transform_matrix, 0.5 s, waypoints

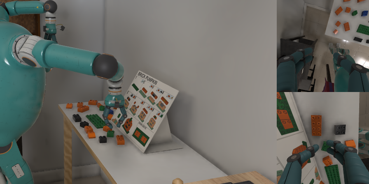R 373 -304 67, 1 0 -100, -93 37 -1, 19, tips 0 -19 146, 12 17 147, -12 17 147. L 333 311 319, 0 1 -100, 0 -100 -1, 55, tips 0 37 146, 12 -36 147, -12 -36 147. Base. Camera -530 -1737 681, 56 78 -26, 82 -57 4
right matrix: -0.367 -0.930 0.012 0.373 -0.930 0.367 0.000 -0.304 -0.004 -0.012 -1.000 0.067; gripper: 0.019; thumb: 0.000 -0.019 0.146; index: 0.012 0.017 0.147; middle: -0.012 0.017 0.147
left matrix: 1.000 -0.002 0.000 0.333 -0.002 -1.000 0.008 0.311 0.000 -0.008 -1.000 0.319; gripper: 0.055; thumb: 0.000 0.037 0.146; index: 0.012 -0.036 0.147; middle: -0.012 -0.036 0.147
base: 0.000 0.000 0.000

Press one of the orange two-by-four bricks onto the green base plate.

right matrix: -0.436 -0.898 0.058 0.368 -0.893 0.439 0.093 -0.368 -0.109 -0.011 -0.994 0.054; gripper: 0.056; thumb: 0.000 -0.037 0.146; index: 0.012 0.036 0.147; middle: -0.012 0.036 0.147
left matrix: 1.000 -0.002 0.000 0.332 -0.002 -1.000 0.008 0.311 0.000 -0.008 -1.000 0.320; gripper: 0.056
